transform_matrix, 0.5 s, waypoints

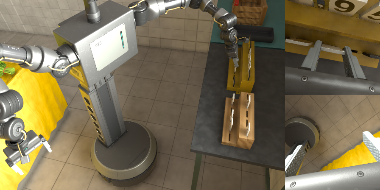R 319 -567 346, 0 0 -100, 0 -100 0, 110. L 510 642 107, 35 18 -92, 45 -89 0, 41. Base. Camera 965 -564 1154, -51 45 -74, 72 69 -8
right matrix: 1.000 -0.001 0.000 0.319 -0.001 -1.000 0.001 -0.567 0.000 -0.001 -1.000 0.346; gripper: 0.110
left matrix: 0.822 0.453 0.346 0.510 0.417 -0.892 0.175 0.642 0.388 0.000 -0.922 0.107; gripper: 0.041
base: 0.000 0.000 0.000

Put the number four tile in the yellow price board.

left matrix: 0.822 0.452 0.346 0.510 0.418 -0.892 0.174 0.642 0.388 0.001 -0.922 0.093; gripper: 0.031
